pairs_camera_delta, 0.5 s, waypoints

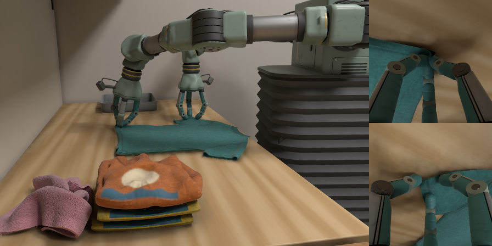R 23 -29 1224, 0 97 24, 15 24 -96, 32, tips 0 -24 147, 21 12 147, -21 12 147. L -204 0 1107, -25 92 29, -84 -36 41, 0, tips 0 5 147, 9 -5 147, -1 -4 143. Base. Camera 289, 0 -97 -24

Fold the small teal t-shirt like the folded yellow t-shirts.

R: position x=+0 y=+5 z=+2 grip=+1 index index_x=+0 index_y=+0 index_z=+0 middle middle_x=+0 middle_y=+0 middle_z=+0 | L: position x=+0 y=+0 z=+0 grip=+33 thumb thumb_x=+0 thumb_y=-28 thumb_z=-20 index index_x=-32 index_y=+19 index_z=-28 middle middle_x=+24 middle_y=+17 middle_z=-22 | base forward=+0 left=+0 turn_left=+0.0
